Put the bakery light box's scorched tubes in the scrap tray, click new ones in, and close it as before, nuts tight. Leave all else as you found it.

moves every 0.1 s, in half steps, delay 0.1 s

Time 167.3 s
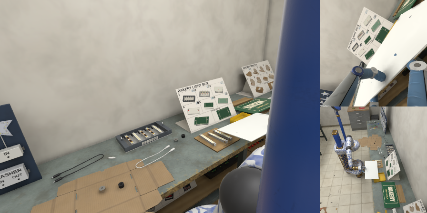C521 R629616455450512586505599489080t500520619i547536647m445535649e606566361

B517457500
B519452500
B520447500
B521444500
B523442500
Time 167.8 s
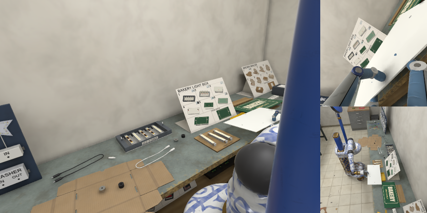C521 R646616477450512586505599489079t500519619i547536647m445534649e622566381

B524440500
B524439500
B523439500
B523441500
B522443501
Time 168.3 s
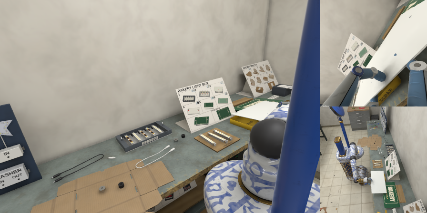C521 R666617502450512586505599489080t500520619i547536647m445535649e644566409

B520447501
B519451500
B517456500
B515462500
B512468500
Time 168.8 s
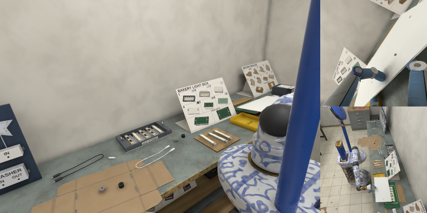C521 R686617529450512586505599489079t500519619i547536647m445534649e662566433

B509475500
B507483500
B504491500
hold
hold
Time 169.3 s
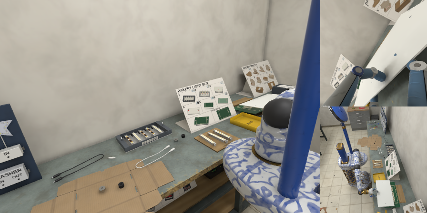C521 R694617539450512586505599489080t500520619i547536647m445535649e670566443

hold
hold
hold
R495514513
R490528527
